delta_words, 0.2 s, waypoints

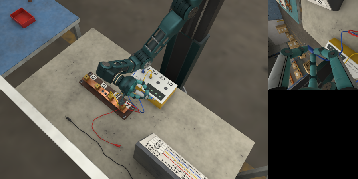R 96 945 461, 80 59 -14, -32 60 73, 14, tips 0 -25 152, 9 5 150, -9 5 150. Base. Camera 1228, 3 89 46, 100 -4 0

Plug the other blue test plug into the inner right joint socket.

R left 80 up 10 away 70 tipaway 7 cw 15 tipleft 1 close 14t500500500i490495494m510495494 B501500500
